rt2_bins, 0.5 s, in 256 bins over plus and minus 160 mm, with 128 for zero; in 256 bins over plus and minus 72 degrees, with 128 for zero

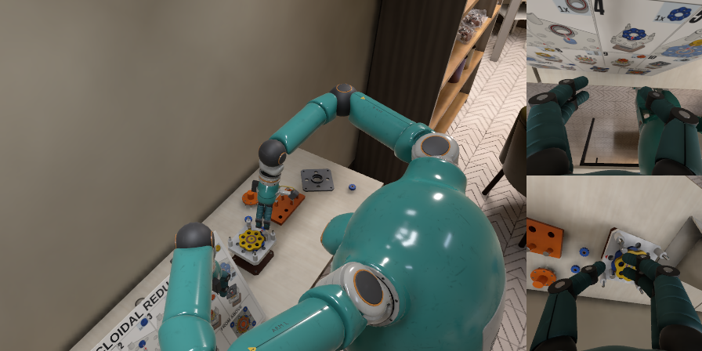R 398 -11 139, 2 15 -99, -41 90 13, 23, tips 0 -21 146, 12 19 147, -12 19 147. L 313 322 218, -1 0 -100, 0 -100 0, 73, tips 0 46 146, 12 -44 147, -12 -45 147. Base. Camera -83 642 1082, 43 -59 -69, -82 -58 -2

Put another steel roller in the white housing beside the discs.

0 150 87 120 126 126 67 206 128 128 128 128 128 128 128 128 128 128 128 128 128 128 128 107 128 128 128 128 128 128 128 128 128 128 128 128
